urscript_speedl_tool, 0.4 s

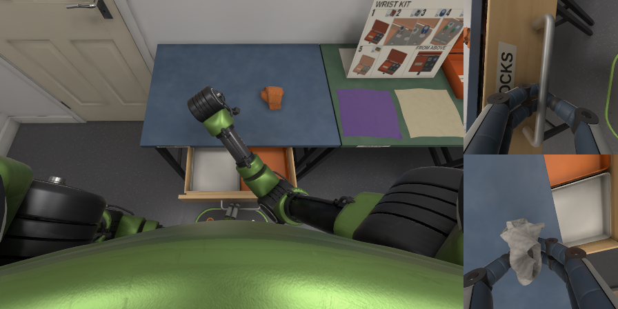R -56 670 387, 0 100 1, -18 1 -98, 13, tips 0 -32 144, 12 -3 144, -12 -1 145. L 18 869 101, 26 55 79, 1 82 -57, 0, tips 0 5 143, 12 -3 143, -12 2 142. Base. Head 0 69. Camera 895, 0 93 36, 100 0 0

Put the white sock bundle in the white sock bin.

speedl(in_tool([0.009, 0.213, 0.044, -0.02, 0.00, 0.05]), a=5) # right
rq_move(254) # right
set_thumb([0.000, 0.000, 0.000]) # right
set_index([0.000, 0.000, 0.000]) # right
set_middle([0.000, 0.000, 0.000]) # right
speedl(in_tool([0.000, 0.000, 0.000, 0.00, 0.00, 0.00]), a=5) # left
rq_move(255) # left
set_thumb([0.000, 0.000, 0.000]) # left
set_index([0.000, 0.000, 0.000]) # left
set_middle([0.000, 0.000, 0.000]) # left
set_base([0.000, 0.000, 0.000])
set_head([0.00, 0.00])
